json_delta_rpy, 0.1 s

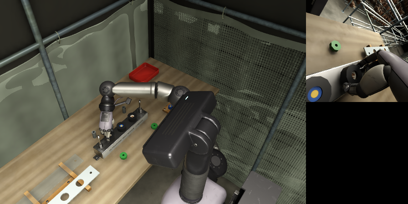R 496 -90 65, 1 0 -100, -50 86 -1, 23, tips 13 15 104, 12 65 105, 5 38 53, -8 35 48. Base. Camera -95 355 977, 44 -55 -71, -79 -62 -1

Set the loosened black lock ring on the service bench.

{"arm": {"position": {"x": -0.7, "y": 0.6, "z": 0.9}, "rotation": {"roll": 0.0, "pitch": -0.3, "yaw": 9.1}, "grip": 0.10}}
